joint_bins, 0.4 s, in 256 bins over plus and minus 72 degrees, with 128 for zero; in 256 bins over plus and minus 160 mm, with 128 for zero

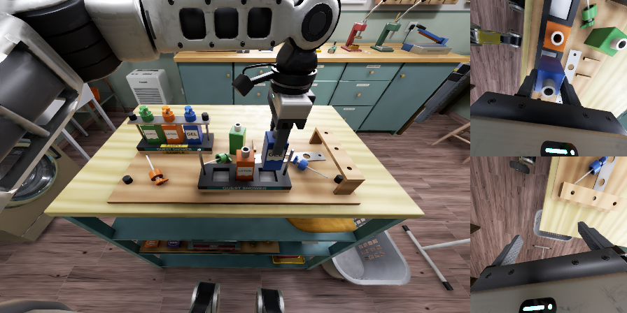R joints 135 73 -107 110 -69 110 -81, 350 -349 242, 0 0 -100, 87 50 0, 110. L joints 108 3 -93 84 108 -90 -5, 399 -63 165, 0 0 -100, 100 8 0, 45. Torso joints 382. Base. Head 5 46. Camera 121 7 396, 69 6 -72, 8 -100 0

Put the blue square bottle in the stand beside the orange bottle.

128 128 128 128 128 128 128 255 123 128 125 131 124 132 129 92 128 128 128 128 128 128
